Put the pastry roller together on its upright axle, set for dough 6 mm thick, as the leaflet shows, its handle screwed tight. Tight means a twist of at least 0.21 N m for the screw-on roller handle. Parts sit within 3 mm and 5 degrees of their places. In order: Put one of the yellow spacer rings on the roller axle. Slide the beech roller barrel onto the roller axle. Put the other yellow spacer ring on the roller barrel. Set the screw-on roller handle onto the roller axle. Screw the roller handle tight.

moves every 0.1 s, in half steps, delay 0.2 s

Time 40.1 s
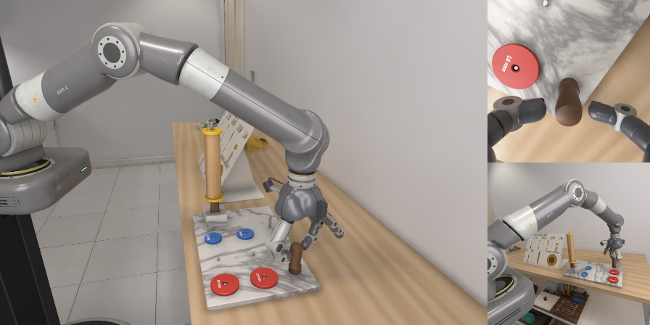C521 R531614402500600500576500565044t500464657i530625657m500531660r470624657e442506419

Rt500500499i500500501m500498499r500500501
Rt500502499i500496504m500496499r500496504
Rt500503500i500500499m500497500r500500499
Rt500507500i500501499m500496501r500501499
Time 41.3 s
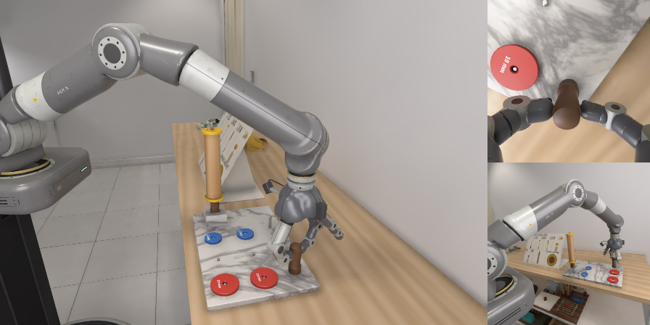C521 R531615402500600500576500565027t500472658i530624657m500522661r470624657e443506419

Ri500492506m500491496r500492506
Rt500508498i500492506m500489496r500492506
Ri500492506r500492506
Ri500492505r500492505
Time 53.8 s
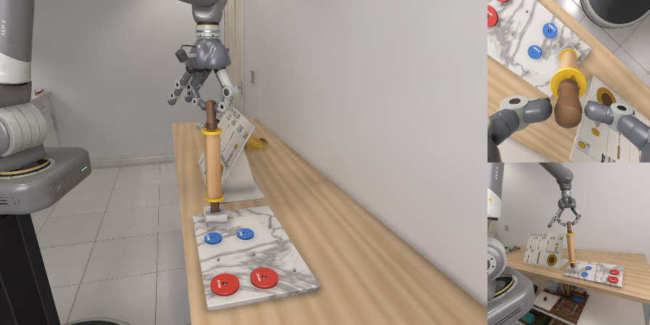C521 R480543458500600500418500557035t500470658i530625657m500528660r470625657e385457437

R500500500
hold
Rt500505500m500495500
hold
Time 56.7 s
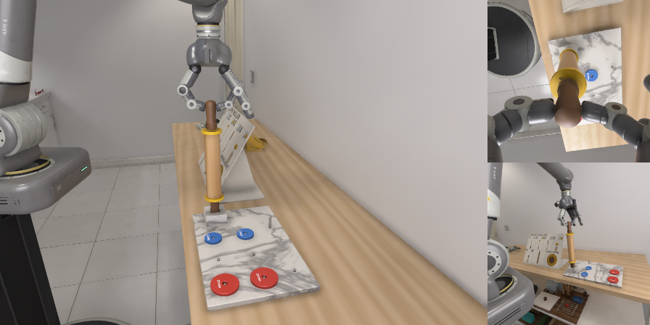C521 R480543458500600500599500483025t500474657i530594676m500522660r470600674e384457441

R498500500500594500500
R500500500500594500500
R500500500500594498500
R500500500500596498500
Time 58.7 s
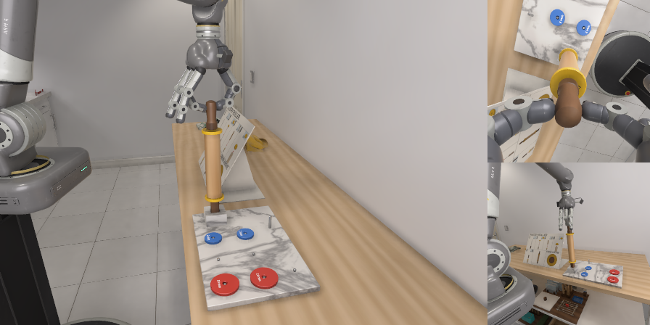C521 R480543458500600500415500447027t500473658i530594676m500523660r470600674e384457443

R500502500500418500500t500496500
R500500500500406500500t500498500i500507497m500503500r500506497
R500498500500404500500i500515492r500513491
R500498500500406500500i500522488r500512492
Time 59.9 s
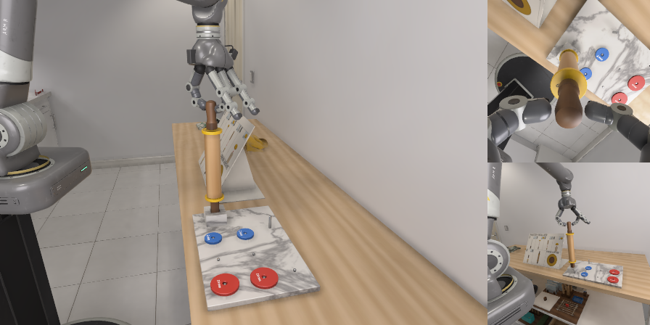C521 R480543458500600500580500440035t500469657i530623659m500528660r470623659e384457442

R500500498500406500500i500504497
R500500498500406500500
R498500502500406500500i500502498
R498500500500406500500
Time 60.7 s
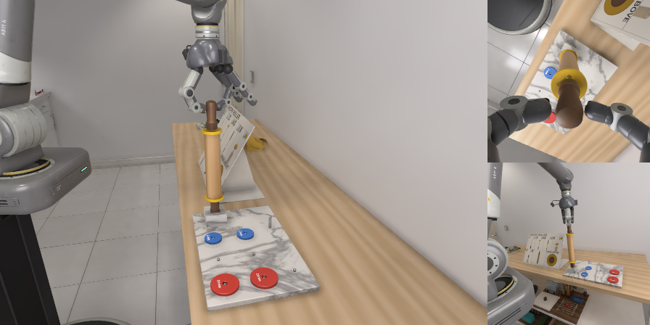C521 R480543458500600500568499574035t500469658i530625656m500528660r470624658e384457439

R500500500498406500500
R500500500500406500500
R500500500500406500500
R500500500500406500500
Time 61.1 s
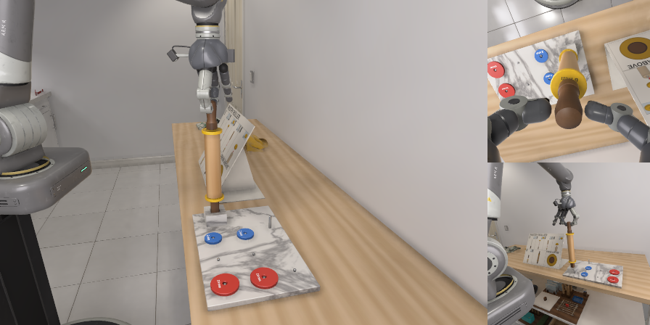C521 R480543458500600500502500600035t500469658i530625656m500528660r470624658e384457438

R502500500500406500500
R500500500500404500500
R500500498498406500500
R500498500498424500500
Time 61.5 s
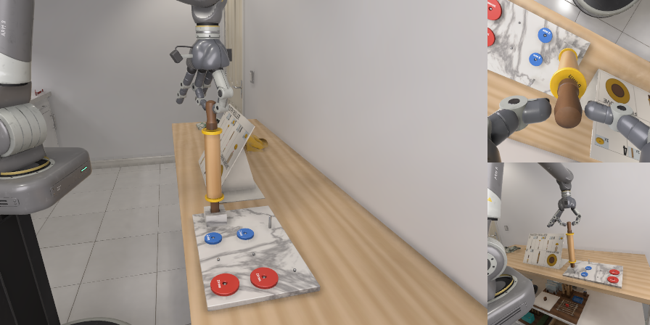C521 R480543458500600501434500575035t500469658i530625656m500528660r470624658e384457437

R500500500500462500500
R500500500
hold
hold
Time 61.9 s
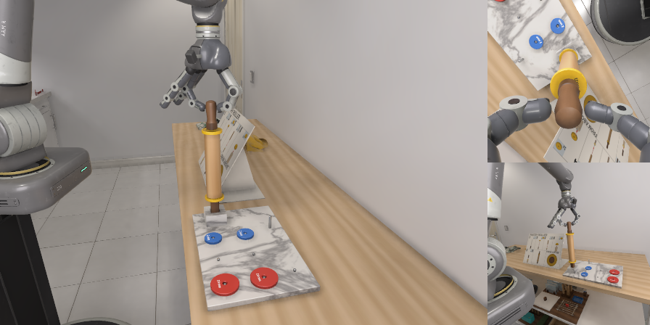C521 R480543458500600500408500539035t500469658i530625656m500528660r470624658e385457437

Rt500505501m500495500r500501499
hold
Rt500505500m500495500
Rt500504500m500495500
Rt500500499i500499501m500497498r500501499
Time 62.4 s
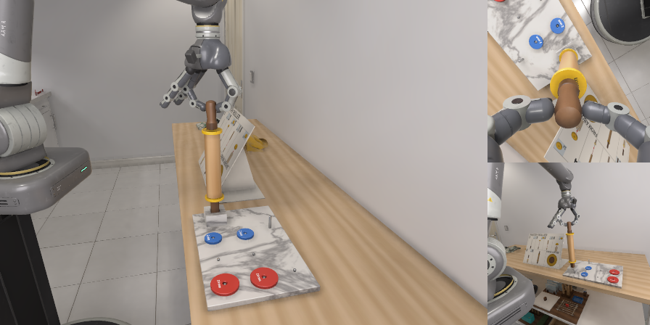C521 R480543458500600500408500540028t500473658i530625656m500524660r470623658e385457437

Rt500501498i500494505m500494497r500498501
Rt500503497i500493506m500491495r500494505
Ri500493506m500492496r500492507
R500500500500518500500t500506498i500492506m500491497r500493505
R500498500500556500500i500492506r500495504
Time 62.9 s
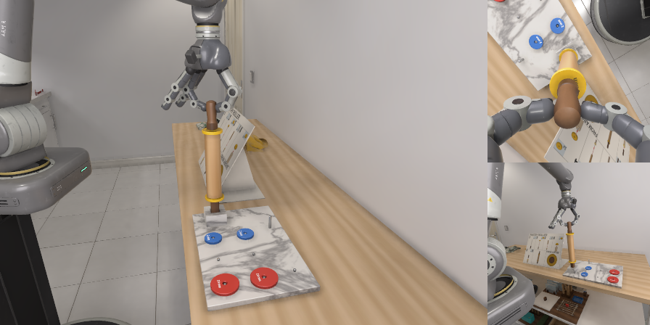C521 R480543458500600500408500540025t500473657i530620661m500522660r470616664e385457437

R500498500500584500500i500492506r500495503
R500500500500594500500i500492505r500494504
R500500500500596500500i500492505
R500500498500596500500i500493504r500495503
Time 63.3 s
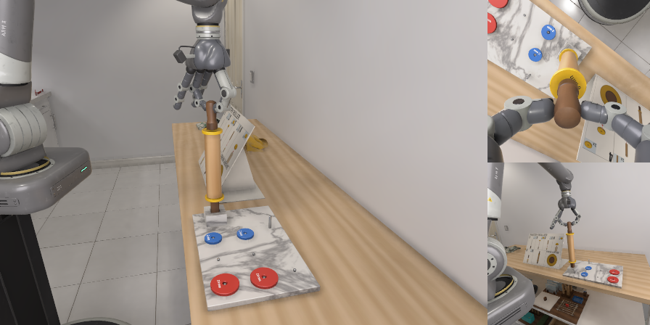C521 R480543458500600500443500582025t500474658i530609669m500521660r470608670e385457438

R500500500500594500500i500493504m500491496
R500500500500594500500
R500500500500594500500i500495502r500498501
R500500498500594500500
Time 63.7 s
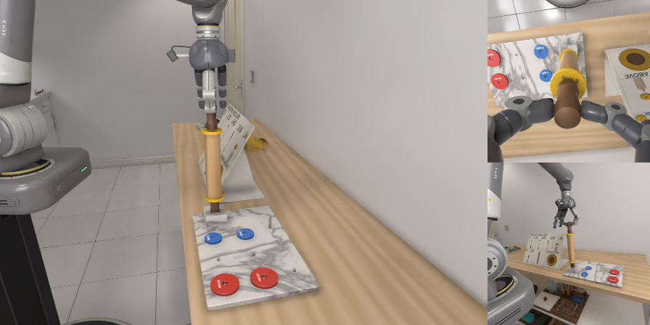C521 R480543458500600500513500599025t500474658i530601674m500521660r470603673e385457439

R500500498500594500500i500497501r500498501
R498498500500596500500i500497501r500498501
R498498500500596500500
R500500500500594500500
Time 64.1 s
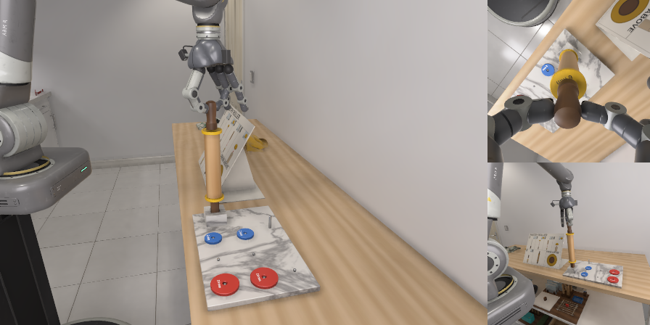C521 R480543458500600500570500572025t500474658i530597675m500521660r470602674e384457439

R500500500500594500500r500498501
R500498500500594500500
R500498500500594498500
R500500500500594498500
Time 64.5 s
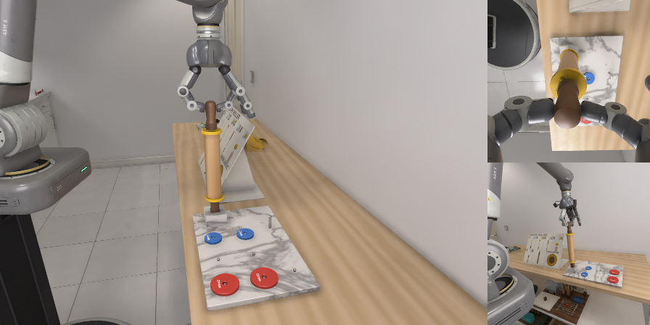C521 R480543458500600500600500498025t500474658i530595676m500521660r470600675e384457440

R498498500500594500500
R500498500500594500500
R500500500500594500500
R498498500500594500500
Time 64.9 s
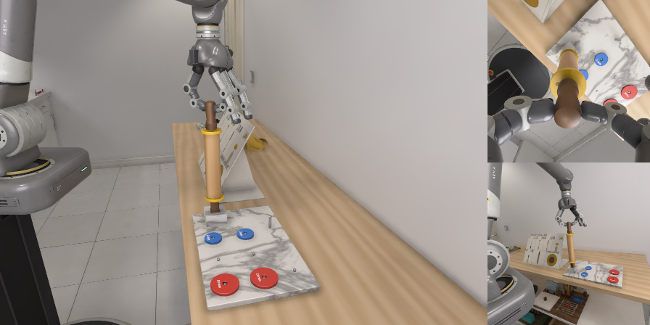C521 R480543458500600500573500432025t500474658i530595676m500521660r470599675e384457441

R500498500500594500500
R500498500500596498500
R500498500500596498500
R498498500500594500500
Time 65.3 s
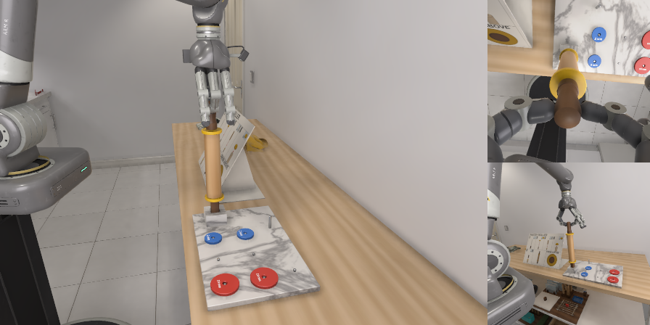C521 R480543458500600500518500402025t500474658i530595676m500521660r470599675e384457442

R500498500500594500500
R500498500500594500500
R500498500500596500500
R500498500500588500500
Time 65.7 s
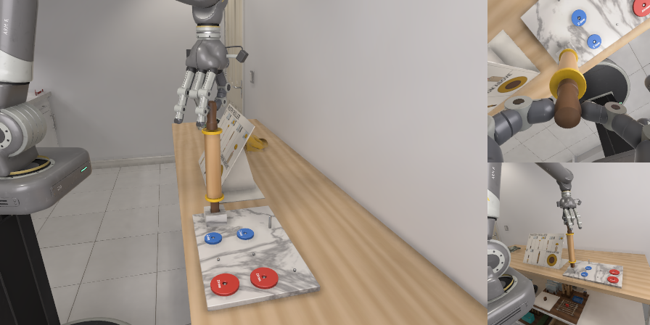C521 R480543458500600500447500415025t500474658i530595676m500521660r470599675e384457443

R500498500500554500500
hold
hold
hold
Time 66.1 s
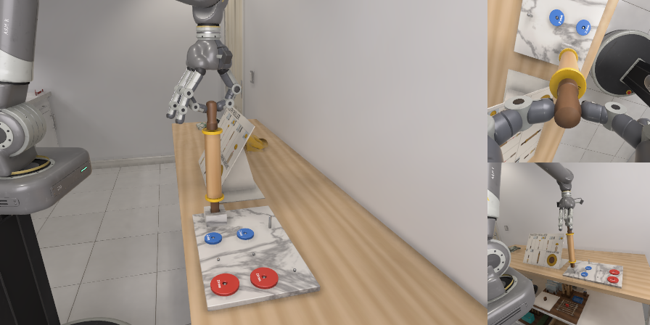C521 R480543458500600500412500453025t500474658i530595676m500521660r470599675e384457443

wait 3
R500496500
hold
hold
R500498500500498498500t500504499m500493497r500499500
R500498500500494498500t500501499m500498499
R498496500500484500500t500499500m500501500r500501500
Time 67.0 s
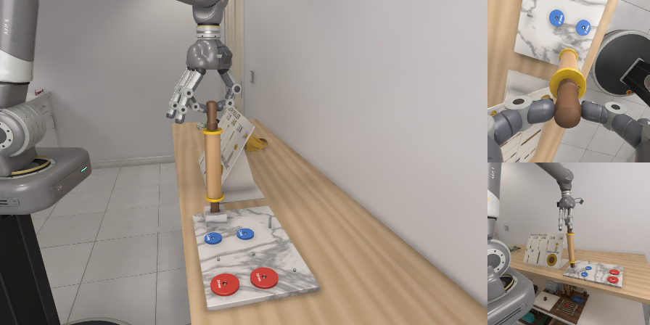C521 R480543458500600500412500452025t500474658i530595676m500522660r470599675e384457443

R498498498500472500500t500498500m500502500r500501500
R500498498500444500500t500497500m500503500
R500500500500418500500t500496500m500503499
R500500500500408500500
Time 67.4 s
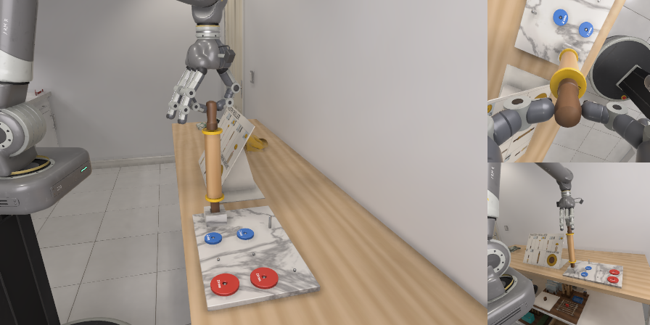C521 R480543458500600500419500441028t500472658i530595676m500524661r470600675e383457443

R500500500500406502500t500499500i500514493m500503500r500512492
R498500500500404502500i500517491m500502500r500518488
R500500500500404500500i500516490r500519487
R500500500500406500500i500516489r500514490
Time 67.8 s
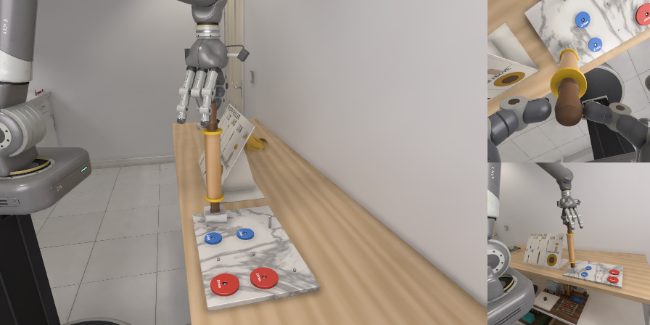C521 R480543458500600500473500404034t500469658i530598675m500527660r470602674e384457443

R500498500500406500500i500513490r500508493
R500500500500406500500i500509493r500504496
R500500500500404500500i500503497r500503497
R500500500500406500500i500504496
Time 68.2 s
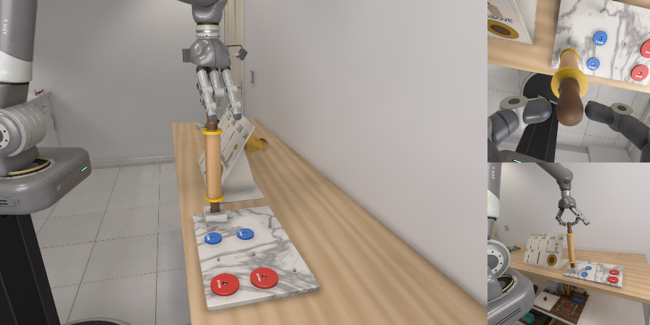C521 R480543458500600500545500411035t500469658i530621660m500528660r470622660e384457442

R500498498500406500500e502500488
R500500500500406500500i500505496
R500500498500406500500i500503497
R498500502500404502500i500503497
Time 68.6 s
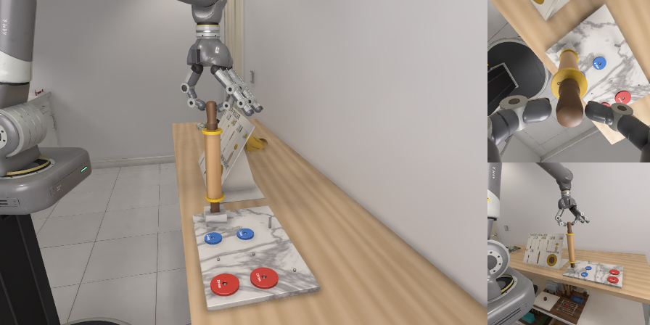C521 R480543458500600500593500464035t500469658i530621660m500528660r470624657e384457441

R498500500500406502500i500501499
R500500498500406500500
R502500498500406500500
R500498500500406500500
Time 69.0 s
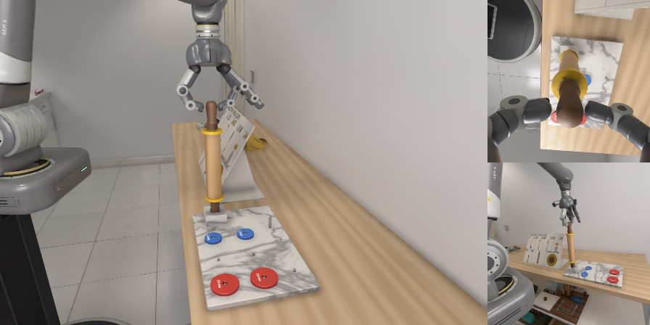C521 R480543458500600500593500536035t500469658i530625657m500528660r470624657e384457439

R500500500500406500500
R500500500500406500500
R500500500500404500500
R500500500500404500500
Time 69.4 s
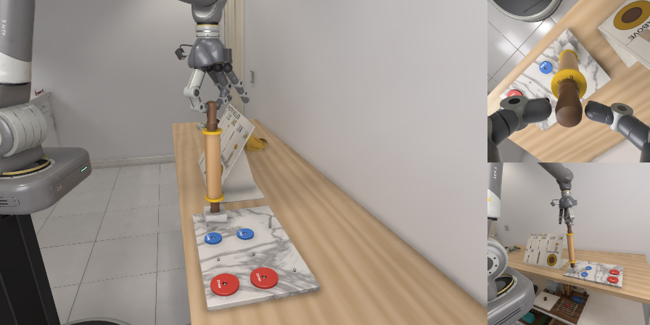C521 R480543458500600500546500589035t500469658i530625657m500528660r470624657e384457439

R500500500500406500500
R500500500500406500500
R500500498500406500500
R500498500500406500500
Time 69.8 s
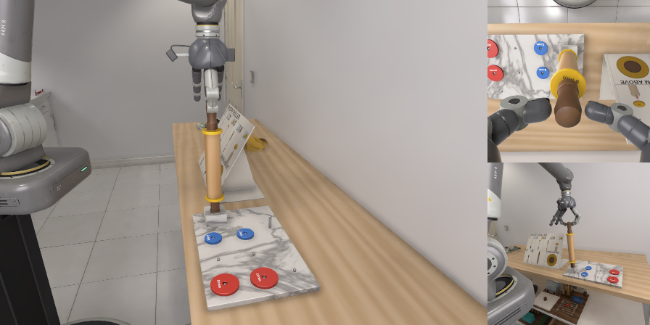C521 R480543458500600500474500597035t500469658i530625657m500528660r470624657e384457438

R500498500500406500500
R500500500500424500500
R500500500500462500500
R500500500
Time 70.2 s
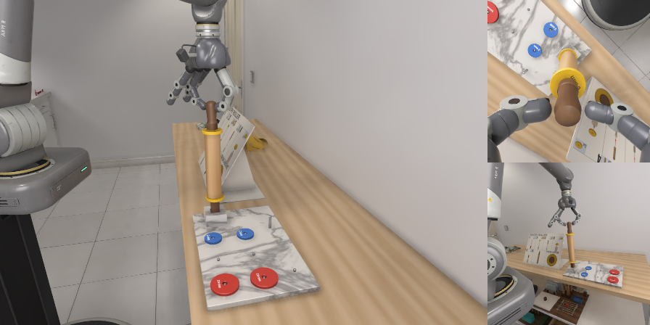C521 R480543458500600500416500554035t500469658i530625657m500528660r470624657e384457437

hold
hold
hold
hold
R500502500
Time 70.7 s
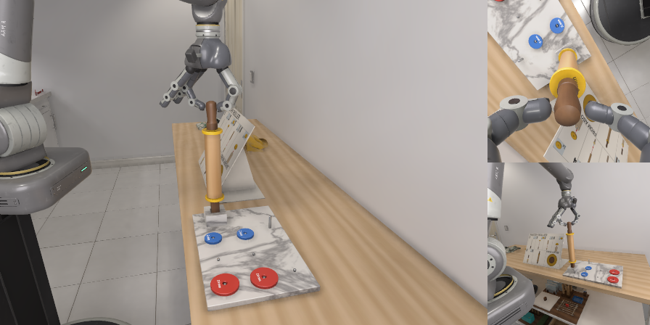C521 R480543458500600500408500540035t500469658i530625657m500528660r470624657e385457437

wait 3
Rt500505500m500495500
hold
Rt500505500m500495500
Rm500495500
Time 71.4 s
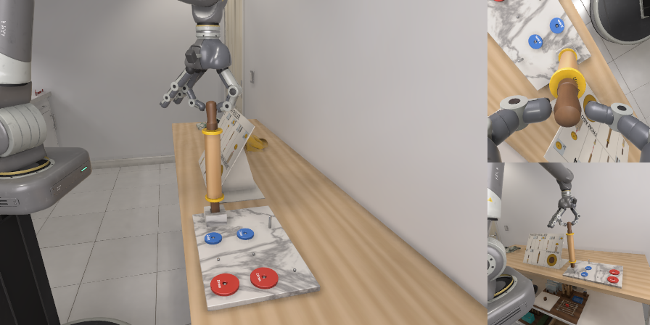C521 R480543458500600500408500540031t500471658i530625657m500526660r470624657e385457437

Rt500499499i500499501m500498499r500500501
Rt500501498i500495504m500495497r500496504
Rt500503498i500493506m500492496r500493506
Rt500504498i500493506r500491508
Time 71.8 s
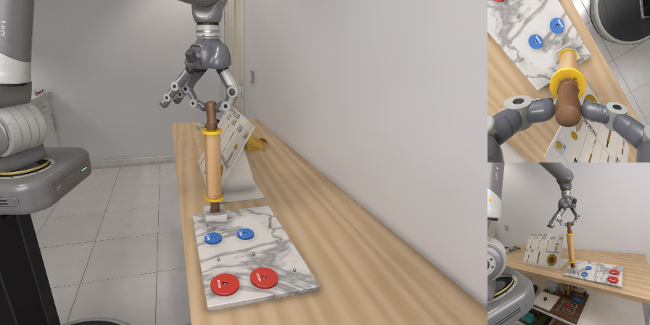C521 R480543458500600500408500540027t500473658i530624657m500523660r470625657e385457437

R500498500500518500500t500506498i500492506m500492497r500490507
R500498500500556500500i500492506m500492497r500493505
R500500500500584500500i500492506r500494504
R500500500500594500500i500492505r500492505
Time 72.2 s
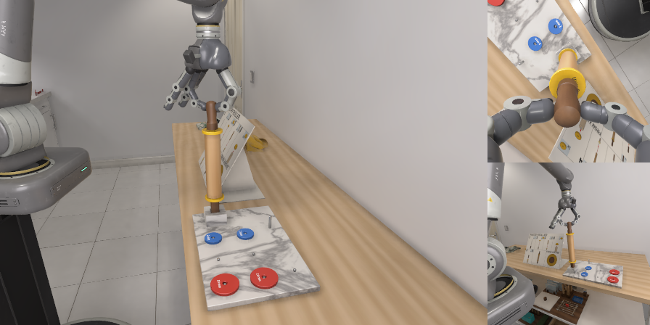C521 R480543458500600500413500550025t500473657i530615665m500522660r470613667e385457437

R500500500500596500500i500492505
R500500498500596500500i500493504r500494503
R500500500500594500500i500493504r500495503
R500500500500594500500r500495502
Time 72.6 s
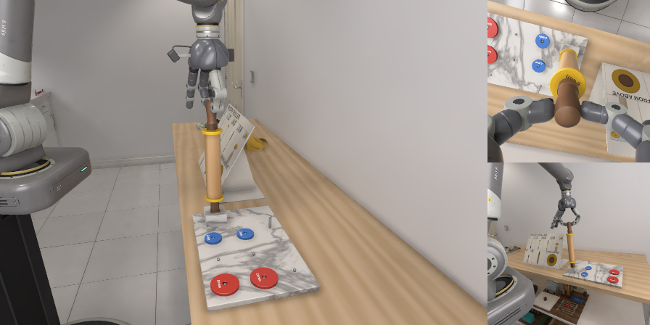C521 R480543458500600500468500595025t500474658i530605671m500522660r470605672e384457438

R500500500500594500500i500496502r500495502
R498500498500594500500
R498500498500596500500i500497501r500496502
R500500500500596500500
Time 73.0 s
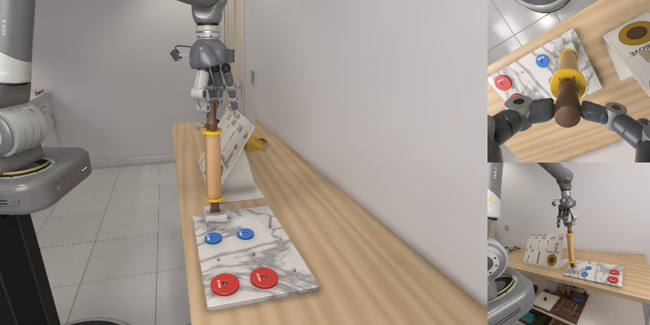C521 R480543458500600500547500588025t500474658i530599675m500522660r470598675e384457439

R500500500500594500500i500497501
R500500500502594500500
R500500500502594500500
R500500500500594500500
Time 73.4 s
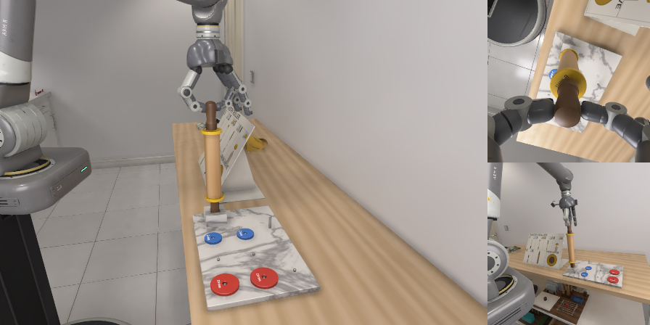C521 R480543458500600500591500542025t500474658i530596676m500522660r470595676e384457440

R500500500500594500500
R500500500500594500500
R498500500500594500500
R500500500500594500500
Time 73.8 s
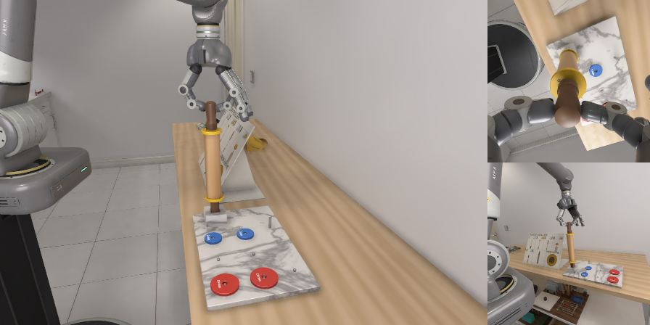C521 R480543458500600500596500471025t500474658i530595676m500522660r470595676e384457441

R500500500500596500500
R500500500500596500500
R500500500500594500500
R500500500500594500500
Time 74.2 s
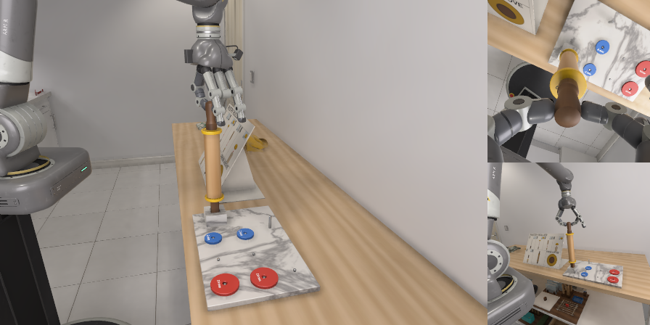C521 R480543458500600500551500414025t500474658i530595676m500522660r470595677e384457441

R500500500500594500500
R500500500500594498500
R500500500500594498500
R498500500500594500500
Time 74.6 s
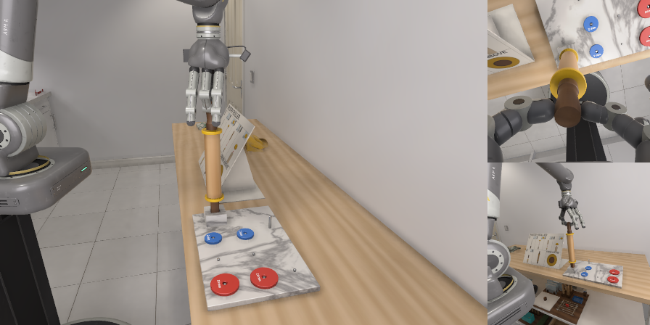C521 R480543458500600500481500402025t500474658i530595676m500522660r470595677e384457442

R500500500500594500500
R500500500500588500500
R500500500500554500500
R500500500500518500500
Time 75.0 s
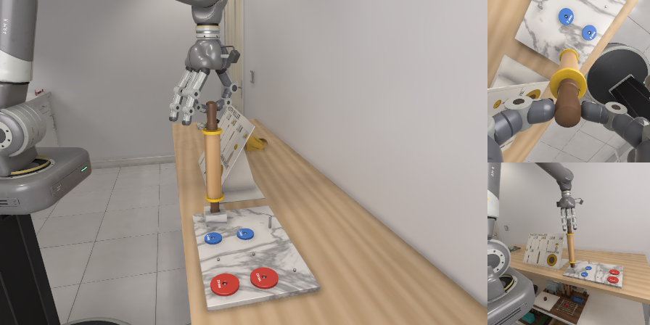C521 R480543458500600500421500439025t500474658i530595676m500522660r470595677e383457443

hold
hold
R500500500500498500500t500503499m500495498
R500500500500494500500t500501500m500499500
R500500500500484500500t500498500m500501500
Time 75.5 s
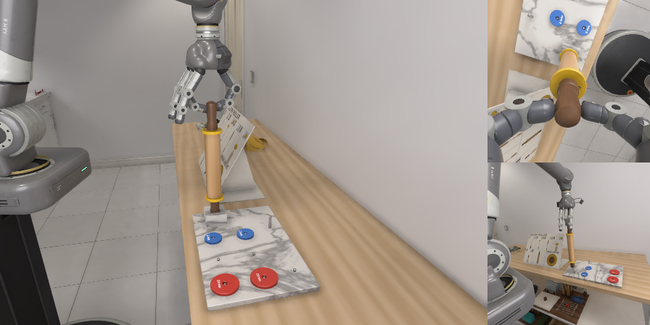C521 R480543458500600500412500452025t500474658i530595676m500522660r470595677e383457443

R500500500500470500500t500497500m500503500
R500500500500444500500t500496500m500504500
R500500500500418500500
R500500500500406500500t500499500i500505497m500503500r500505497
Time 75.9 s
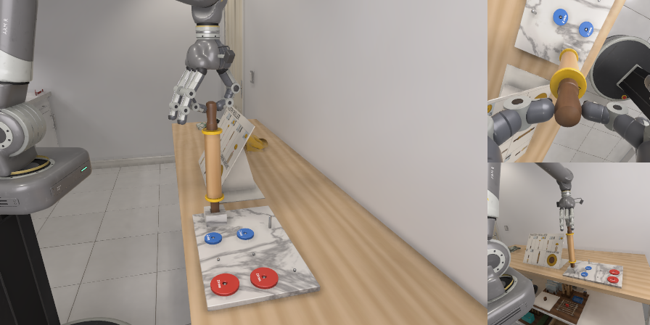C521 R480543458500600500419500441029t500472658i530595676m500524660r470595677e383457443

R500500500500406500500i500516491r500517491
R500500500500406500500i500517490r500517491
R500500498500404500500i500516490r500516490
R500500498500406500500i500513491r500512491
